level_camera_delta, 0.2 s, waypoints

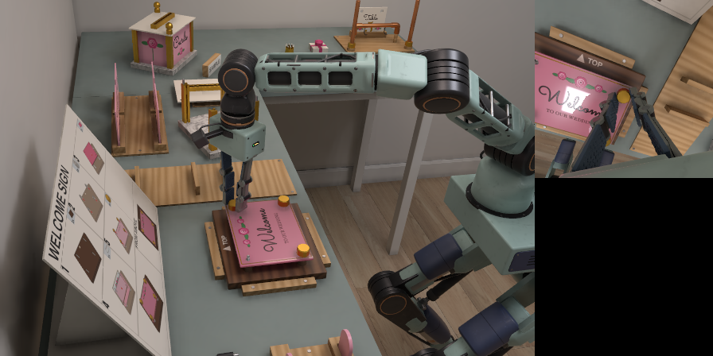R -26 692 926, 0 100 1, -76 -1 66, 24. Base. Camera 761, 3 57 82, 100 -6 0

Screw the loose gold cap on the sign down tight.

R502498500500496500508 B500500500
